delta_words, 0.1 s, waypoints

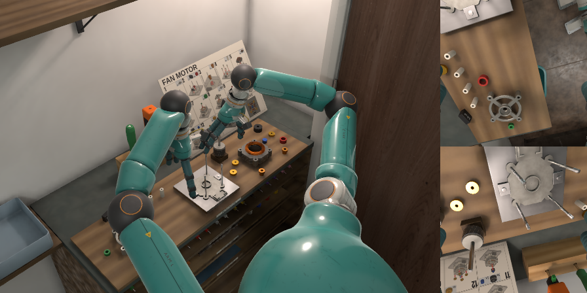R 1 859 1059, -25 97 1, -76 -19 -62, 126, tips 0 -75 146, 12 74 147, -12 74 147. L -112 835 880, 0 100 -1, 43 -1 -90, 126, tips 0 75 145, 12 -74 147, -12 -74 147. Base. Camera 1046, -1 64 77, 100 1 0

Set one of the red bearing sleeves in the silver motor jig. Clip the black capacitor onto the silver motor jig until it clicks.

R right 37 up 13 away 8 tipaway 3 ccw 18 tipright 9t500500500i500500500m500500500 L left 1 tipaway 0
